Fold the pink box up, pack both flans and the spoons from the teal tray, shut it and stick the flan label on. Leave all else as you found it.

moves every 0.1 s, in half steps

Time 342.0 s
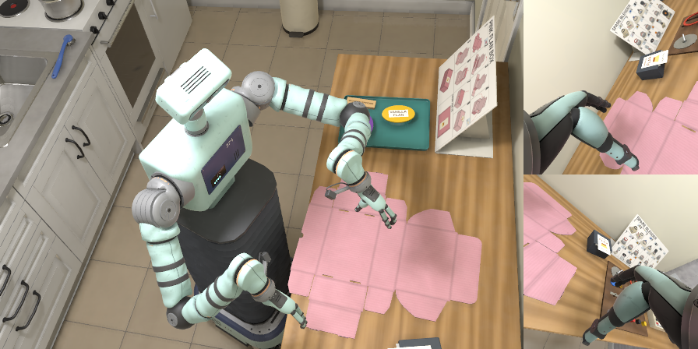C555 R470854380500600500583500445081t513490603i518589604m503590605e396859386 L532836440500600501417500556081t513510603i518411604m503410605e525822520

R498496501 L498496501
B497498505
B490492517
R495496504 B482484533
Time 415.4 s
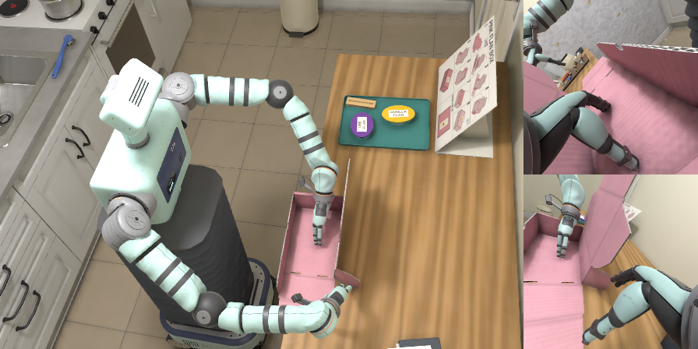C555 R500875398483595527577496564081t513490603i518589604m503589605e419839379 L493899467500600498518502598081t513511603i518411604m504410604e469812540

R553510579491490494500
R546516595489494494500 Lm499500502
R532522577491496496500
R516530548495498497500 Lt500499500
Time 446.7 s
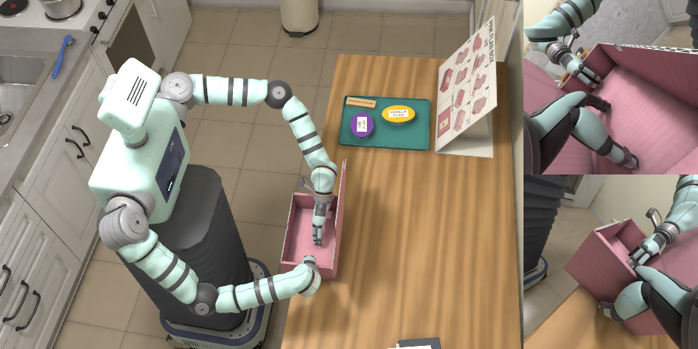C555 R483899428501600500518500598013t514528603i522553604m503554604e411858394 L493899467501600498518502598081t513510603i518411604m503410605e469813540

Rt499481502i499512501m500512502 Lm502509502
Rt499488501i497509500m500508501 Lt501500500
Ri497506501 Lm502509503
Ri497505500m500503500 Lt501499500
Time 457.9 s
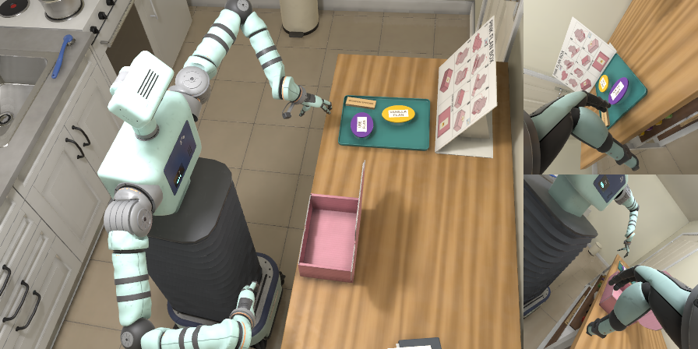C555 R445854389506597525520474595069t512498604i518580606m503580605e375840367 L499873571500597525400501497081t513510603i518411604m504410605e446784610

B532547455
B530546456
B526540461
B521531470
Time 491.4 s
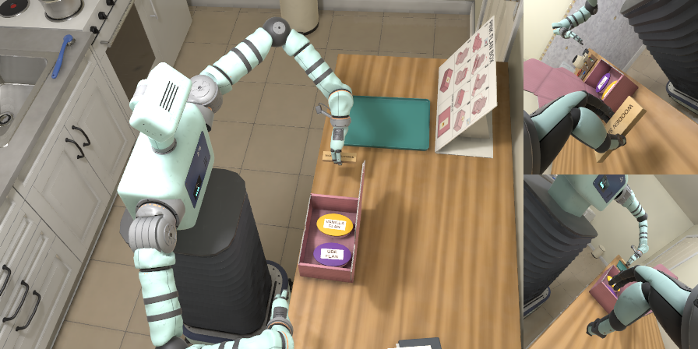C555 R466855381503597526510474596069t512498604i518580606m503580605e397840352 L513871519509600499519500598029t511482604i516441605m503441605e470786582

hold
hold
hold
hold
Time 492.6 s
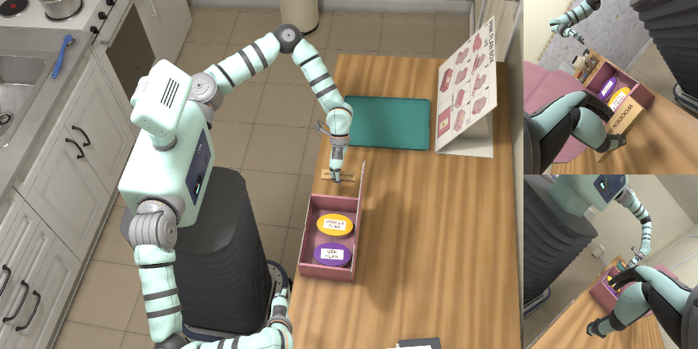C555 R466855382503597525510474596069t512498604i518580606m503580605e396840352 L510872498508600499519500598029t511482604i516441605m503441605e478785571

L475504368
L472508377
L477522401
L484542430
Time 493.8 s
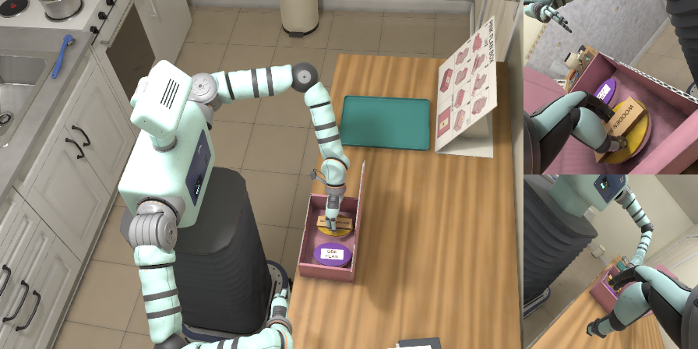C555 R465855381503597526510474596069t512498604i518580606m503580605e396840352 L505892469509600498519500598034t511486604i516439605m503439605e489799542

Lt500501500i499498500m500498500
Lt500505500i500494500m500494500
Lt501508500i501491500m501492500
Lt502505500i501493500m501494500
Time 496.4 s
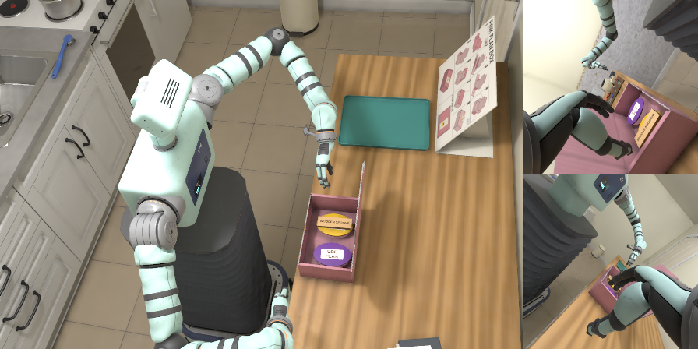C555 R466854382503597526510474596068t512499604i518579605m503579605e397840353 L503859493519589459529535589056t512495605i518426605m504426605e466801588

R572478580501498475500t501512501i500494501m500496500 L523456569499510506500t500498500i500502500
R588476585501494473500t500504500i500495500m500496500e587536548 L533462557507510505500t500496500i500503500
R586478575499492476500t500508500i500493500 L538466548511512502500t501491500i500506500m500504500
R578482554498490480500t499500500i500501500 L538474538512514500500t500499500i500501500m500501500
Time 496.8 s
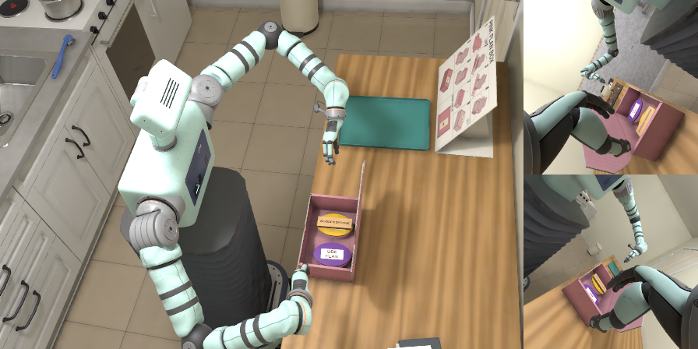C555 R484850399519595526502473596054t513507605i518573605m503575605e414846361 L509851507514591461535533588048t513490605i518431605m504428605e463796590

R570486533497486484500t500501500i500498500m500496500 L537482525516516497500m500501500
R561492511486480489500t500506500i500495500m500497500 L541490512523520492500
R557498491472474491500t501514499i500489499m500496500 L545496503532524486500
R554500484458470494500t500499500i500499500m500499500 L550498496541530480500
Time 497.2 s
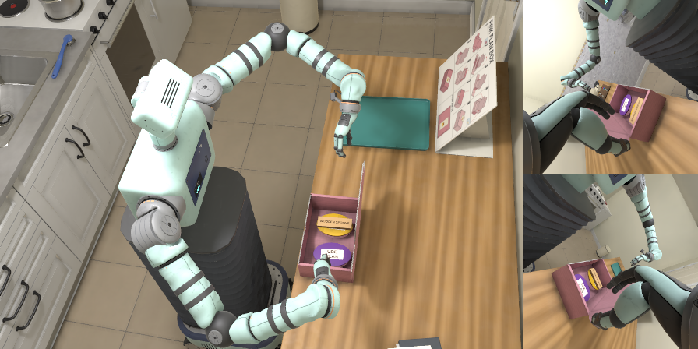C555 R498849403523595522487481597047t513511605i518570606m503571605e430840366 L518849511513595471547519586048t513491605i518430605m504429605e471794583

R550500484451472497500t500495500m500499500e572440525 L553500490545530479500
R544500498461480497500 L547502479534520485500
R540502517477490496500 L534504465519512490500
R531504547491496498500 L513506442
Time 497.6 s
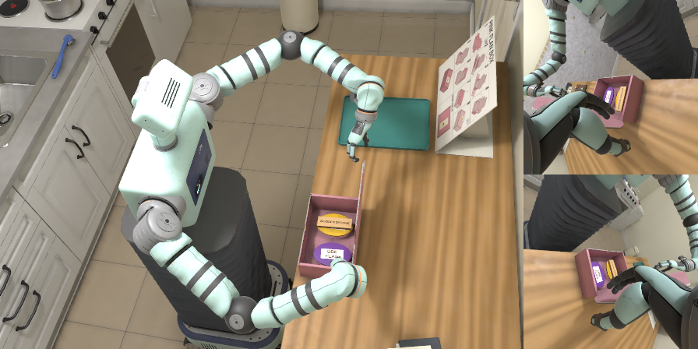C555 R510851401523597497469511594049t513509605i518570606m503570605e443830372 L530851507522597494564490576049t513491605i518430605m504429605e480790568

R524504573 L497504423
R518504574 L489506423
R510506563 L486506438
R503502538 L489502463
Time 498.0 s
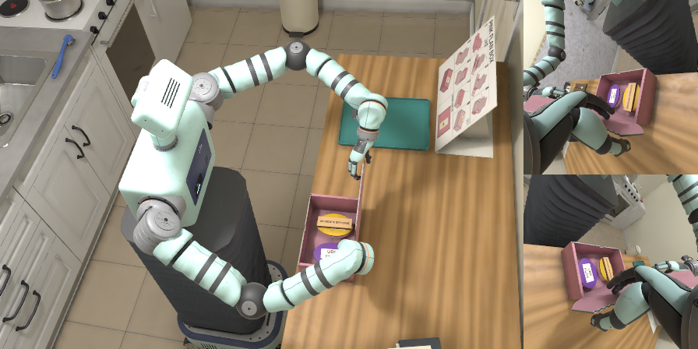C555 R515853416523597496468511594049t513509605i518570606m503570605e449831381 L529852491523597495564489576049t513491605i518430605m504429605e485792558

hold
hold
hold
hold
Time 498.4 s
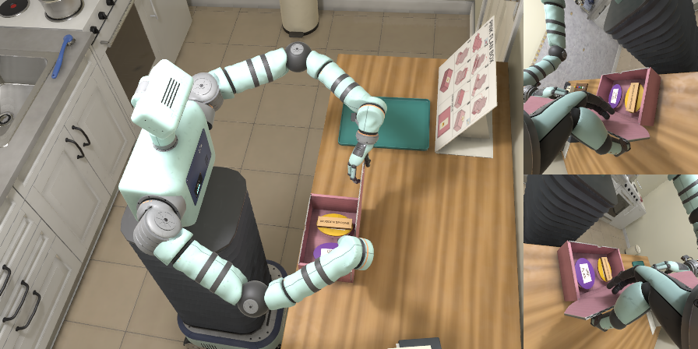C555 R515853418523597496469511594049t513509605i518570606m503570605e449832382 L529853490523597495564489576049t513491605i518430605m504429605e485792557

hold
hold
R496496499
hold
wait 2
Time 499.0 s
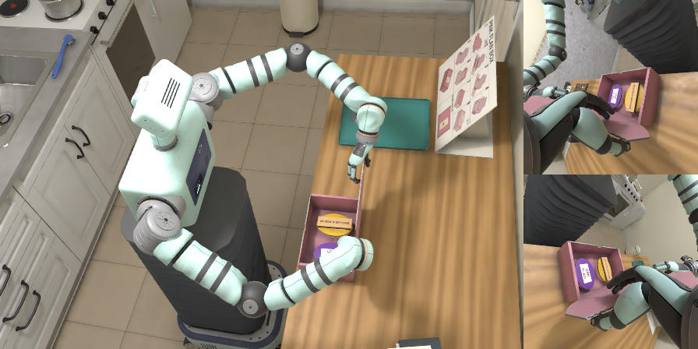C555 R515852417523597496469511594049t513509605i518570606m503570605e449832382 L529853490523597495564489576049t513491605i518430605m504429605e485792558

R496498501502514500500t500501500i500499500m500499500 L496498499498486500500i500501500m500502500
R496498499506530499500t500508500i500495500m500498500e485526499 L495498497494470501500t500492500i500506500m500503500
R494498499510534498500t501520497i499488498m500494499 L492498500490466502500t500498500i500503500m500502500
R490498500512532498500t503531492i499481496m500490498 L490496502488468502500t500501500i500505500m500505500
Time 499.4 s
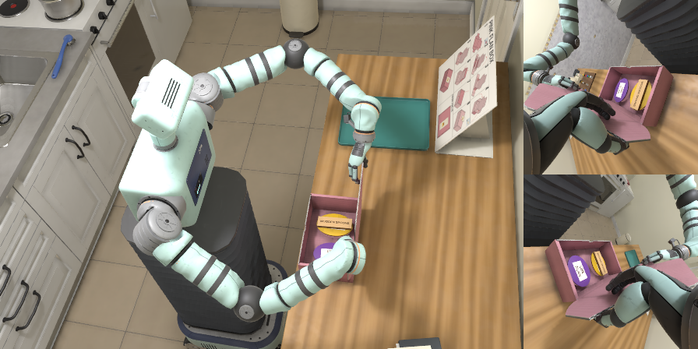C555 R514853417523597496485508599040t512515604i518565605m504569605e446836381 L528853489523597495550493586043t512488605i518434605m504431606e483793562

R487498498512532498500t504532489i499481495m500488497 L488496502488468502500i500505500m500505500
R487498498512534498500t503526490i500485496m500487498 L487498505488468502500m499508500
R486496501514534497500t503518493i500488497m500482496 L487498507488468502500i500505500m499506499
R482496501514532497500t503513495i500490497m500479495 L485498507486468503500i500505500m499508499
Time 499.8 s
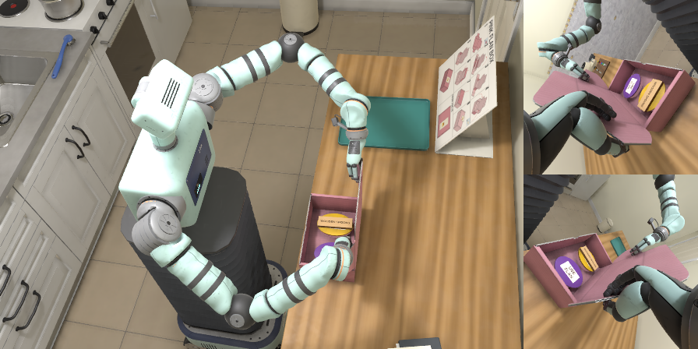C555 R512853418524597500513497599006t511537600i517547602m504563605e439843378 L525853490522597492525503597042t510491604i518440605m504434606e480793570

R478496502514532497500t505512494i500490496 L479498506484468503500i500505500m500513499
R475496507513530495500t506517492i500488496m499480494 L474498503484470501500i500505500m500507499
R480496514511518496500t507519491 L476498492486482501500i500505500m500507499
R488496521509506496500t507520490i499490496m500483494e491520516 L481498483490496502500i500505500m499507499
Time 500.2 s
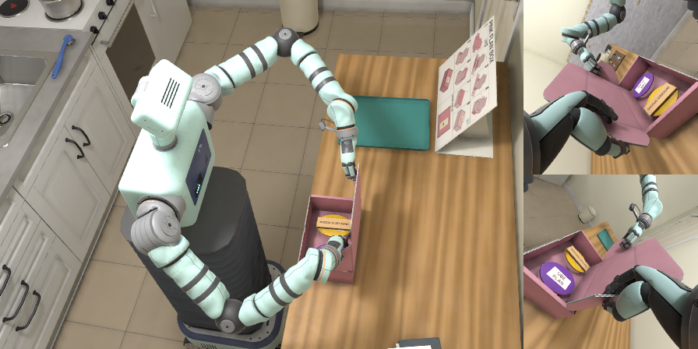C555 R508853420527596505529487595000t511536601i519543602m503554604e432849377 L521852489523596485508513599037t510493604i518446605m504442606e476793576

R494496523506498499500t507523489i498489495m501485495e503512518 L486498480i500505500
R498498523t506524487i498487493 L490500480500504500500t502499500i500505500m500505500
R500498520500496500500i499485492m500492497 L492500479i500505500m500505500
R501498516498494500500 L493498483500504498500i500505500m500505500
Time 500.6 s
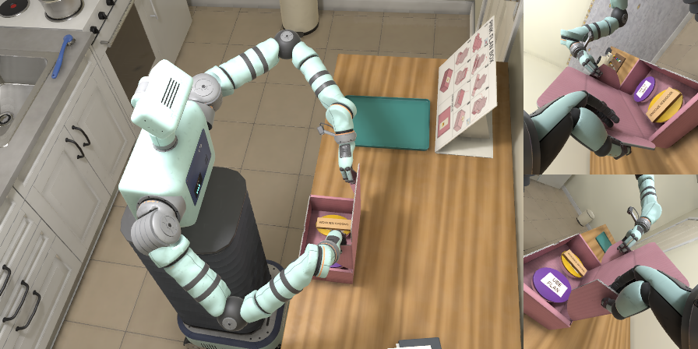C555 R508853424527596507527486595000t513536601i517545603m504547603e433851380 L519853485522596484511514598032t512495604i518452605m503449606e477794574

R500498512t505525486i500483491m500495498 L496496491i500505500m500506500
Li500506500m500506500
Lm500506500
Ri500481489m500497499 Lt501496500
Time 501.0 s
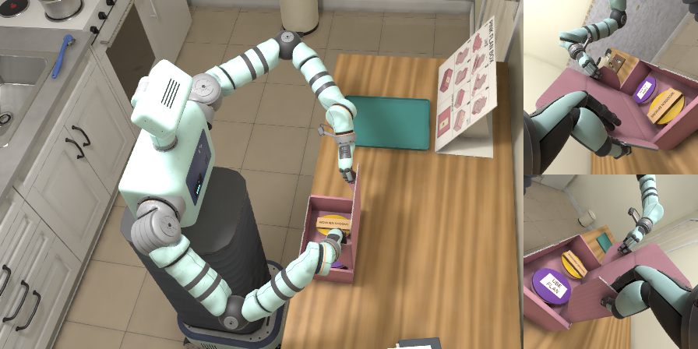C555 R508853425527596507526486595000t514537601i516546603m504546603e434851380 L519853484523596483512514598026t512494604i518457606m503456606e477794574

Lt502481498i499510495m500504497
Lt503468494i498517491m501507495
Lt504462490i498519488m501508494
Rt503524487 Lt504471491i499511492m500508495
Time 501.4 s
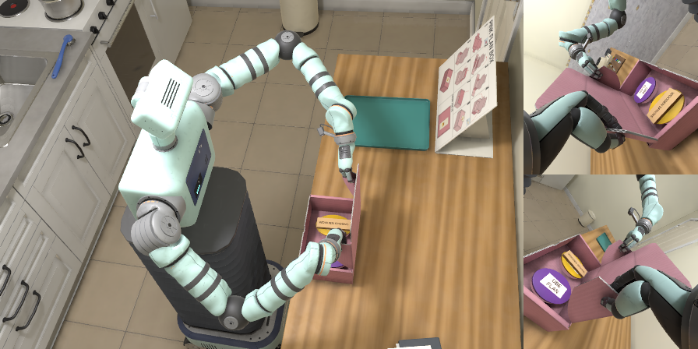C555 R508853425527596507527486595000t514537602i517546603m504547603e434851380 L519853484523596483512514598002t511479603i516470600m505458603e477794574

Lt504472490i498513492m500515493
Lt505472489m501517493
Lt506472488i498514491m503517492
R488504502495500493500 L488502500497500493500t506468487
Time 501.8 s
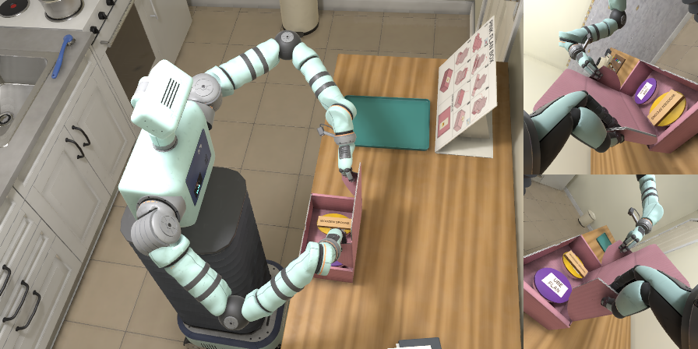C555 R508853425528596506526486595000t513537602i517546603m504547604e434851381 L519853484524596483512515598000t511478603i516471600m504462605e477794574

R470512504486502482500 L470512502488502480500
R457518508481504475500 L456518504481504473500
R455524511479506474500e446548516 L454524507478506470500
R459528510479506474500 L460528506480508469500
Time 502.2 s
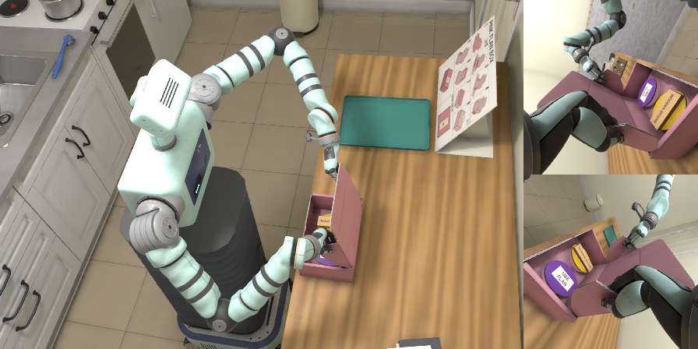C555 R499856427545589492529494596000t513536602i517545603m504548604e424858382 L511856485542586470520524595000t510478604i516470600m504463604e472796581

R463532509481506473500 L462532505480508469500e477536529
R465536509484504470500 L459536500482508469500e460594538
R463542509488500470500t506525485i499485492m500492496 L459542500488504470500t510468486m501512492e440642540
R465548507492500471500 L466546502492500469500t513469487i498511492m501508495e431640532
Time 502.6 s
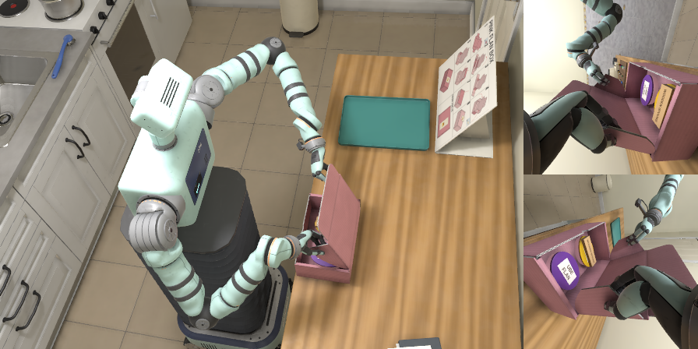C555 R494861428562576482531497595000t506536602i518544602m504546603e409869387 L505861486557571459530528591000t499475601i516473599m504467602e463813589

R469552506492498471500 L468552502494500471500t516470488i498509493e430624516
R473554505492498469500 L470556502494500471500t519472489
R476558505492498469500 L473558499492500469500
R482548503492498477500 L479548498495500476500
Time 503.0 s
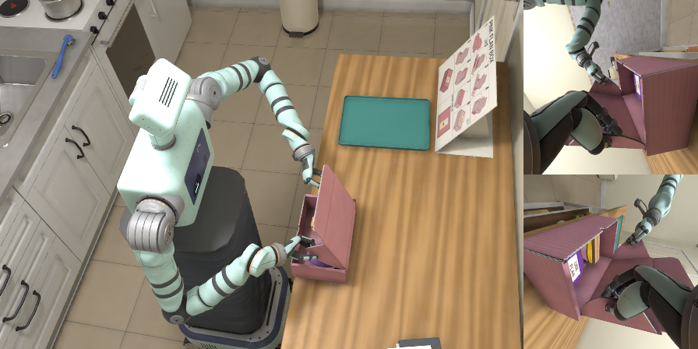C555 R489869429579558479530494595000t503535601i519543602m504545602e388874394 L500869487573553456536525590000t492473599i515474598m504468602e449835592

R490530500 L487530496t523472491
L495518493500500500500i499505496
Rt509522488i499495498m500487494 Li500502499
Rt508519490i500498500m500484493
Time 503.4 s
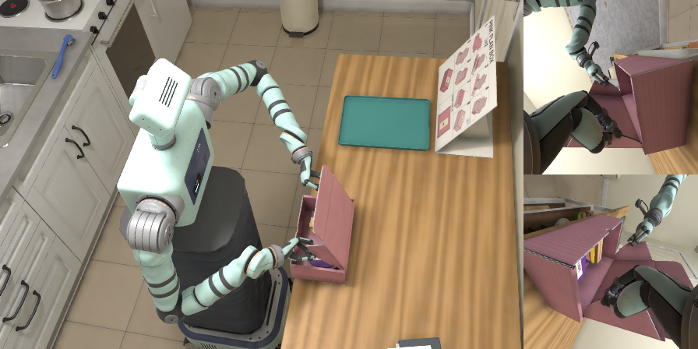C555 R487872429581554478529494595000t506541600i517532597m502550604e383874395 L499871488576548455537524589000t493471599i515477596m504465603e446838592

R500508498500500500500 Li500503498
R504500497501500506500t508519490i500497499m503483493 L501504494503500507500i499505496
R511486496501500516500t509520489m505483492 L507492493505500517500
R515478495502500522500e558500495 L511482492505500524500m501510494
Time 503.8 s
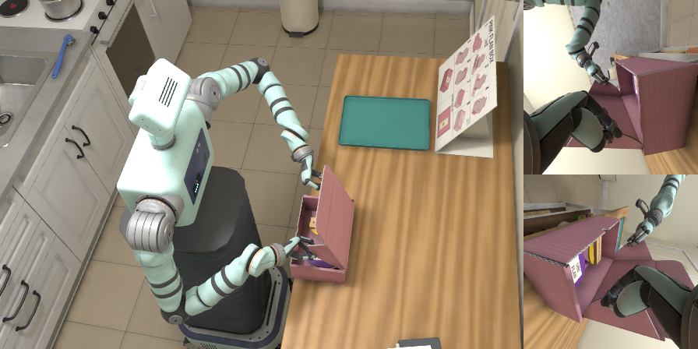C555 R488870429577560479530496595000t507540601i517531597m503549605e387874394 L499870487571555456535526590000t496469599i515478595m503463605e448836592

R517472495505500524500e564496494 L515474493505500524500t519476491
R513474495503500518500t503511495i500499499m502491496 L513476495505500517500t509488497i500502499m501507496
R504486497502500508500t501500500i500501500m503500500 Lt499501500i500499500m500501499
Rt501499500m502501500 L498496498500500502500t499502500i500499500m500500499
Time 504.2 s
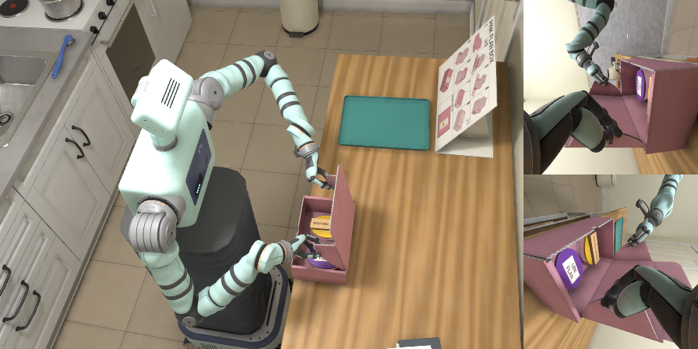C555 R491867428571568480530496595000t507538601i517531597m504550605e397873392 L502867486566563458533527591000t494471600i515477595m503463605e454828591

Rt501499500i500502501m501502500 Lt500501500i500499501m500499500
Rt501499500i500503501m500502500 L496498499t501501500i501498502m500498500
Rt501498500i500504501m501503500 Lt501501500i501498501m500497500
Rt503489502i500514505m500507500 Lt509508503i502483505m500489500
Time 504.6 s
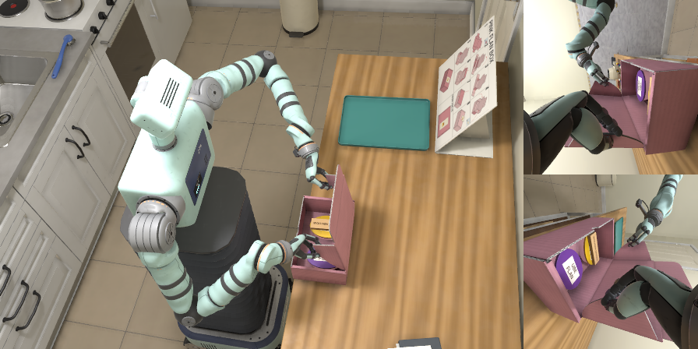C555 R490867428571568480530496595000t506537601i517532597m504552605e396873392 L502867486565563458533527591000t494474600i516476597m503461604e454828591

Rt504487503i500519507m500505500 Lt515511504i502477507m500483501
Rt505488503i500519507m499502500 Lt518511504i501477507m500487501
Rt504493502i501517505m499500500 Lt518507502i501482504m500492501
R500498500t502496501i502515504 Lt516503501i500489502m500497500
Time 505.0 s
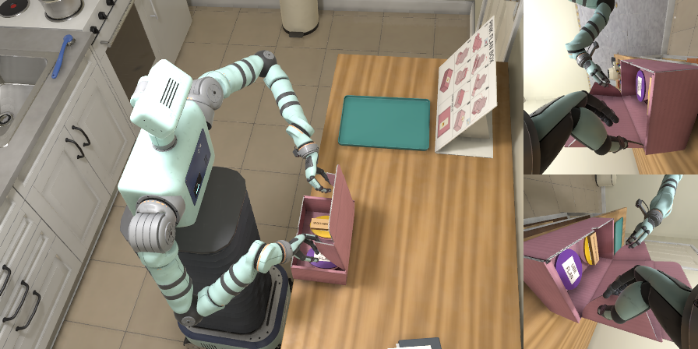C555 R490867428571568480530496595018t512524604i517549603m503560606e396873392 L502867486565563458533527591028t514487604i518449605m503445605e454828591

Rt501498500i502515503 Lt511500500
R488490502i502515503m500495499 L491490504t499496500
R471472506t501499500i501505500 L474474515t493494500
R460460502502500502500t501497500i499499499m500501500 L466466525t493493500i500498500m500499500
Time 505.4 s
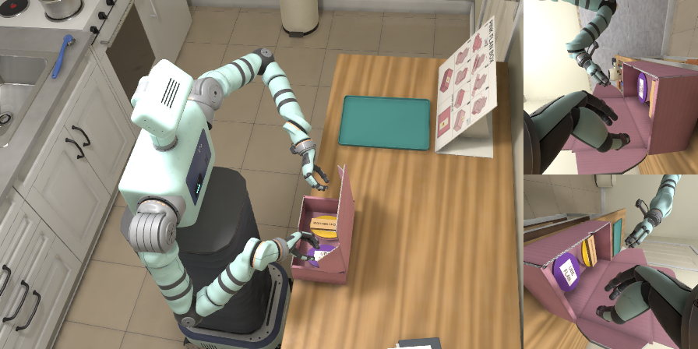C555 R487863429571568481530496595024t512522604i519562606m503556605e396873392 L498864489565563458532527591026t515483604i517445605m503444605e452827593

R462460491507502503500i499496499m500503500 L471466528502500502500t496496500
R472466469518504509500t500494500i499501500m500506500e497490472 L483470530510500508500m500499500
R481472445534504520500i500502500e493480454 L496476531520498521500t499500500i500498500m500498500
R488472435545502522500t500495500i500504500m500505500e486476448 L508480529530496531500t500502500i500496500m500496500
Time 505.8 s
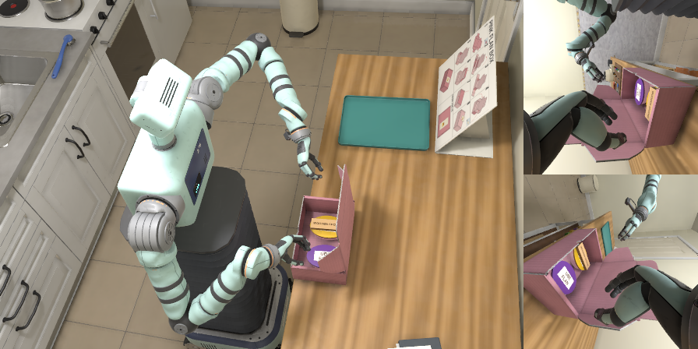C555 R481856422563577493533482593032t513517604i518562605m503562605e395871385 L496858496559574466529520594025t513481604i518442605m503442605e451814598

R489470445548498517500t500495500i500504500m500505500e481478455 L509482527537496536500t500502500i500496500m500496500
R485462466549490509500e484484469 L507484525538496538500t500504500i500495500m500495500
R478446492547482499500i500502500e489492484 L505484526538496538500
R478438510543476492500e496498499 L505482524537498536500t500504500i500496500m500496500
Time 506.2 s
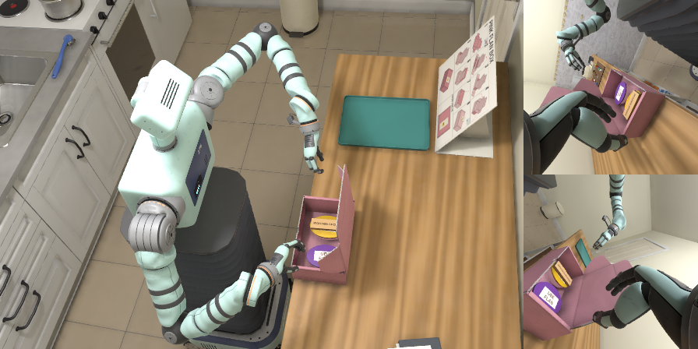C555 R478848417558578522528455585040t513513604i518565605m503566605e391867378 L497857502539591488523502597033t513484604i518438605m503438605e458801594

R481440520542474488500e504504509 L504480520533498532500m500497500
R493452536544472485500t500495500i500505500m500505500e514516530 L500478512521498523500t500503500i500498500
R506470562544472487500t500492500i500508500m500507500e529528557 L494476503502498510500
R510482561533480492500 L489468498482500503500t500501500i500499500m500499500
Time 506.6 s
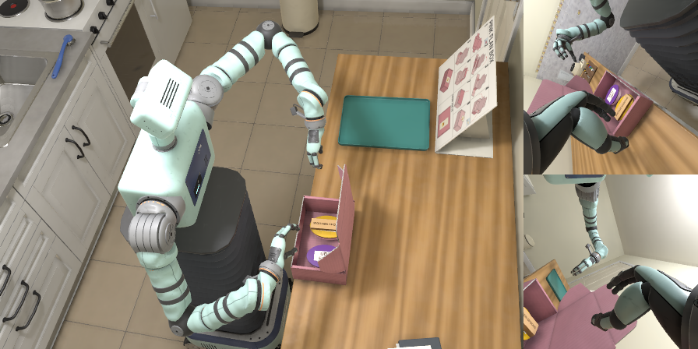C555 R477837428555558560505426567051t512508604i518571606m503571605e394870384 L496852505523597500522494597040t513487604i518435605m503435605e462797591

R504492534515492495500 L484462499465500501500
R498496511 L479460496453500499500
L476462490449500498500
L479466486446498496500
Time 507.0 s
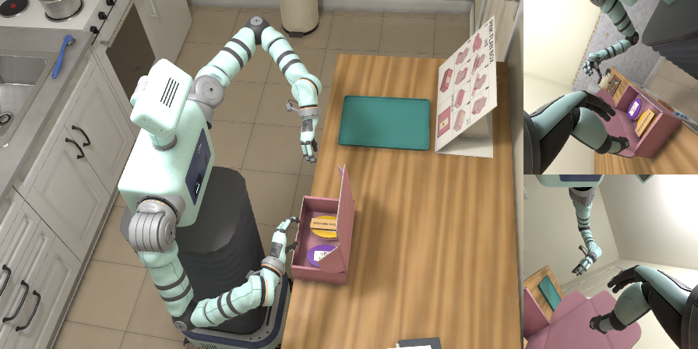C555 R477837431555555563503423564055t512505604i518574605m503573605e396872388 L492843503524591467523528593040t513487604i518434605m503434605e453798598

L484470483444498496500
L490476478445500498500t500503500i500497500m500497500
L490484471447500498500
L491488463449498498500t500505500i500495500m500495500
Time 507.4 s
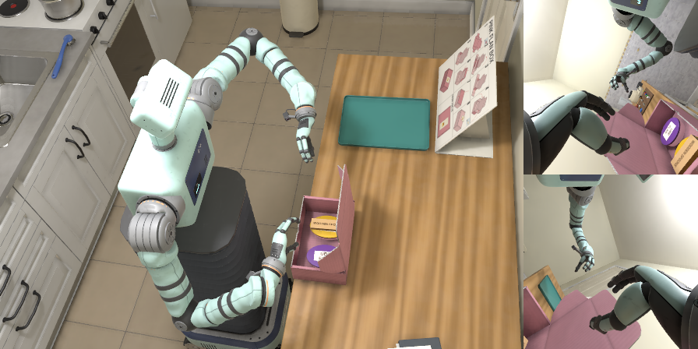C555 R477837431555555563503423564055t512505604i518574605m503573605e396872388 L490838496525571434523562575045t513489604i518432605m503432605e446812602

L487492454451498497500t500506500i500494500m500495500
L488494460461498499500
L494496479482498499500
hold
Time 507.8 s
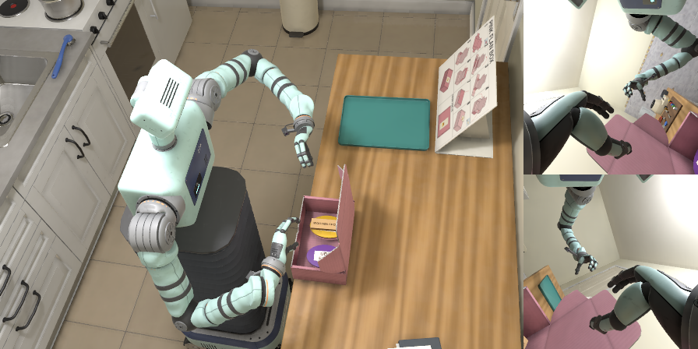C555 R477837431555555563503423564055t512505604i518574605m503573605e396872388 L489837489526555421522576560055t513494604i518427605m503427605e443831597

L498498498
hold
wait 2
L497498496
hold
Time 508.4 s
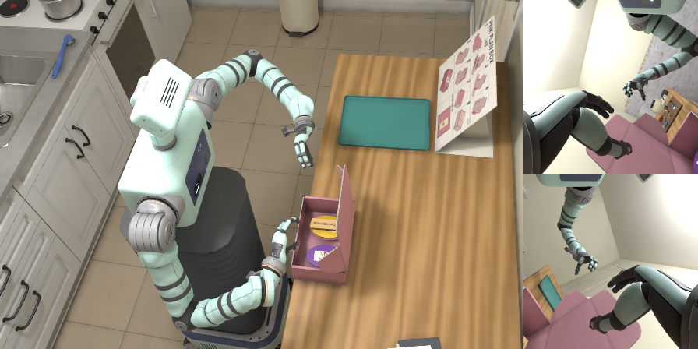C555 R477837431555555563503423564055t512505604i518574605m503573605e396871388 L489837489526555421522576560055t512495604i518427605m503427605e443831597

hold
hold
R485502454 L501500547
R473506412t500502500 L505504591t500499500i500501500m500501500
R474506417492500502500t500501500i500499500m500499500 L505506580506500501500
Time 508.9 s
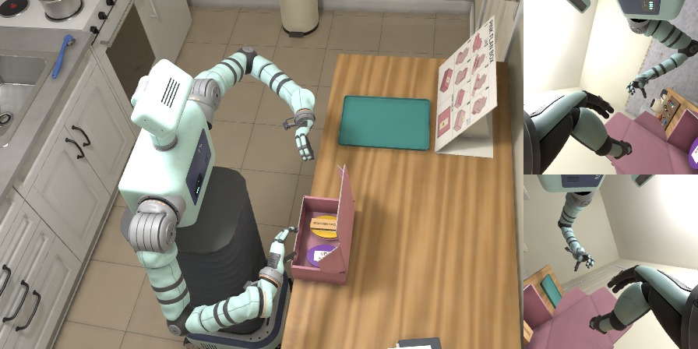C555 R475838421555555563503423564055t512505604i518574605m503573605e391869383 L490838499526555421522576561055t513495604i518427605m503427605e436830601

R484506440483502505500t500502500i500498500m500498500 L506506554515500503500t500498500i500503500m500502500e481466520
R496506456467508510500t500504500m500499500e496468450 L511506537530498506500t500495500i500503500
R501506465456510515500t501510500i500495500m500497500 L514504528544496508500t500497500m500502500
R503504475450512516500t500502500i500499500m500499500 L512502522551496511500t500495500i500503500
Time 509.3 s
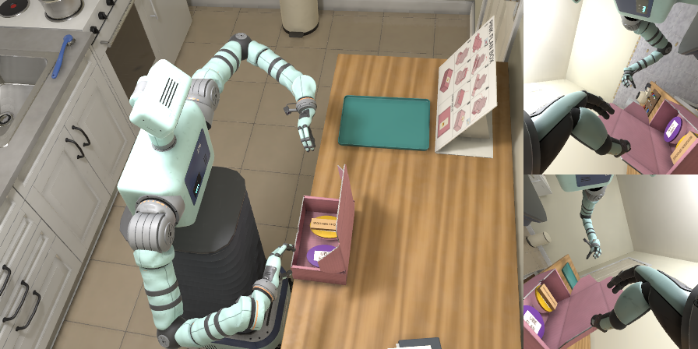C555 R473840410553571546511441580049t513510604i518571605m503571605e390862371 L492840509525572435518562576049t513491604i518430605m503429605e436815605

R502504479448512514500t500507500i500495500m500496500 L511502516553498510500t501491500i500507500m500504500
R503506483448512514500t500498500i500498500m500498500 L511502512553498510500t500498500i500501500m500501500
R508508486450512516500t499500500i500498500m500498500e533440451 L514502510553496508500t500494500i500504500m500503500
R510512490460510512500t500502500i500498500 L518506507548496507500t500502500i500499500
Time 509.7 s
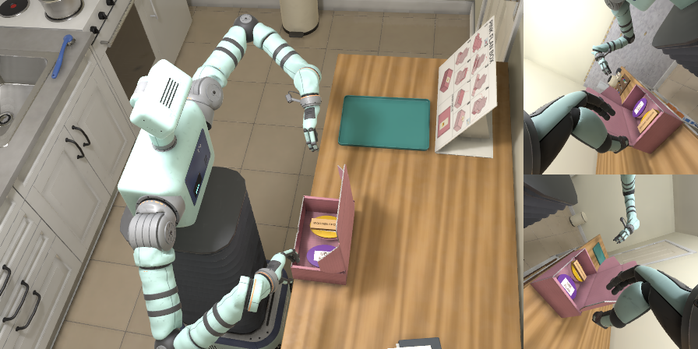C555 R474843405546588509524478594043t513512604i518568605m503568605e395849358 L495842513519593469513529595041t513486604i518433605m503432605e445797602

R514516497475510507500t500499500i500499500m500498500 L521512502542496506500t500502500i500501500
R520524519499520504500t500499500 L524522487525496493500i500499500
R526532540519532502500t500499500 L528530468506498480500
R535532552524532499500e515564558 L535534447499502474500
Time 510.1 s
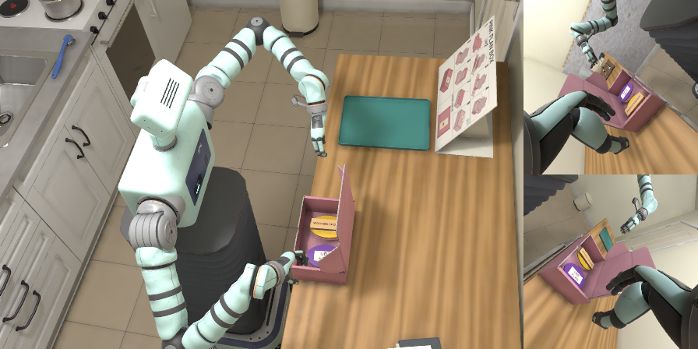C555 R479849408542591498540483590042t513512604i518567605m503567605e398850360 L501848510524596488511510599041t513488604i518434605m503433605e454799597

R543528555520526498500e527560564 L540534431495502473500
R557520542512516498500e545538552 L541524429495500483500
R566512528e556516538 L537512438498500492500
R561502521e556504528 L530502445
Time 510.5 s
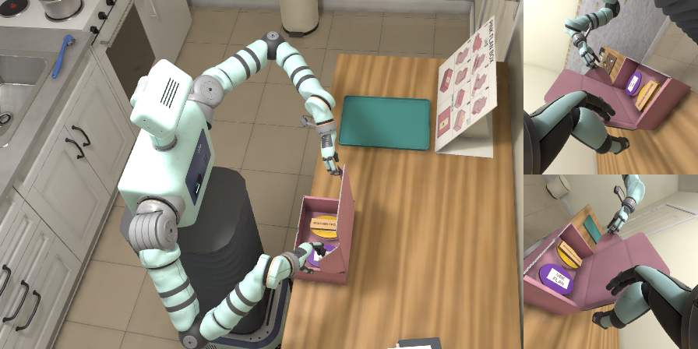C555 R492855417542591501551475583042t513512604i518567605m503567605e408859371 L511854496535593486513510599042t513488604i518433605m503433605e466808588

R548494519t500503500i500497500m500497500e549496521 L522496453t500497500i500503500m500503500
R527492513498492500500t500504500m500499500e534492510 L508494470498500498500t500495500i500505500m500505500
R509492506496486499500t501513498i500492499m500496499e522488500 L499494486496498499500m500505500
R500494502494484499500t500503500i500496500m500496500e515486493 L497496494t500501500i500505500m500505500
